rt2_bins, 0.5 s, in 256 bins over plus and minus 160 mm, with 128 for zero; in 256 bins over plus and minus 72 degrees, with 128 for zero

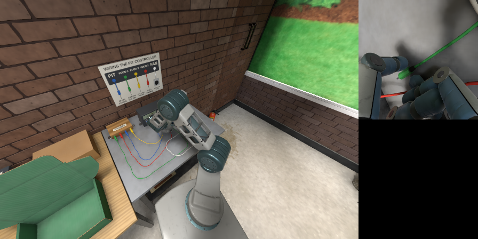R 632 -39 3, 50 -35 -79, -22 83 -51, 11, tips 0 -35 160, -16 0 124, 0 -5 144, 23 0 96. Base. Camera 14 132 738, 64 -27 -72, -39 -92 0

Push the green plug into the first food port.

0 128 128 128 128 128 128 255 128 146 125 128 128 128 128 127 127 128 128 128 128 128 128
